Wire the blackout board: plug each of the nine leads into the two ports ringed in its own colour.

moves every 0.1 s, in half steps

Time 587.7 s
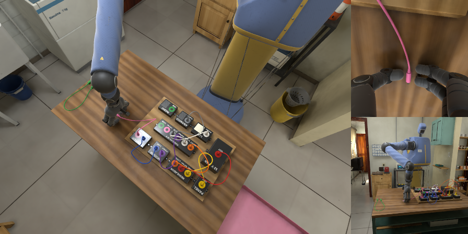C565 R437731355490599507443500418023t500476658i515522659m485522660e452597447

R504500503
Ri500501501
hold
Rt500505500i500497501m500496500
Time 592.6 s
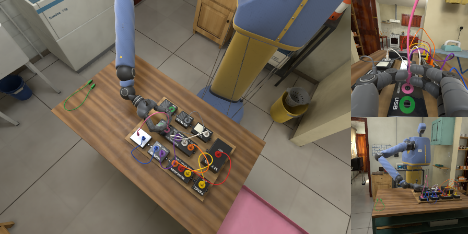C565 R505708333577517439438498421002t500486659i515510659m485511661e451625483

hold
Rt500516489m500485491
R502498500t500517489i500488493
R502502502496500497500m500484491
R502506502495500497500t500518488
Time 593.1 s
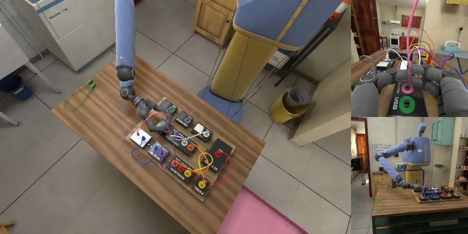C565 R505709333578516439439498421002t500486659i515510659m485511661e452626483

R501510504496500497500i500487493
R500510502t500519487i500487492m500483490
R502508500498500500500
R506506499i500486491m500482489
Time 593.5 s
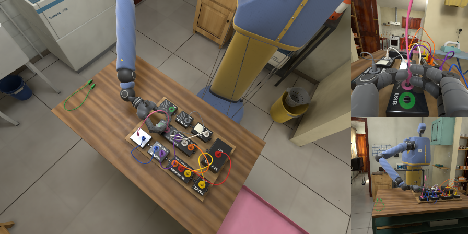C565 R504711333578514439439497421002t500487659i515510660m485512661e452629482

R509506498
R507508497t500520486i500485491m500481489
R506508499
R504508501t500521485i500484490m500480488
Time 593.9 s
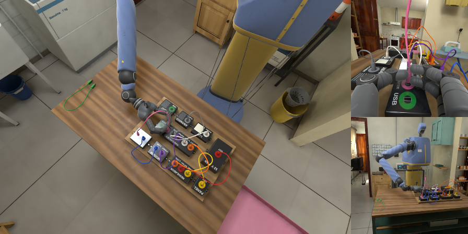C565 R505713333578514439439497421001t500487659i515509660m485511661e453630481

R502496500
R502494500
Rt500522484i500483490m500479488
hold
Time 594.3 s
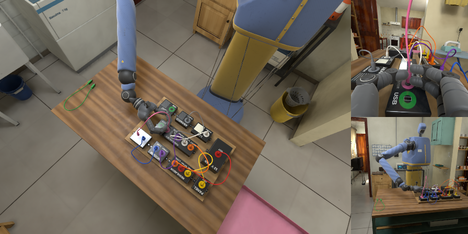C565 R505713333578514439438497421001t500486659i515509660m485511661e453630481

hold
Rt500523483i500483489m500479487
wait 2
R502500500
R502504500
R502508500
R502512500
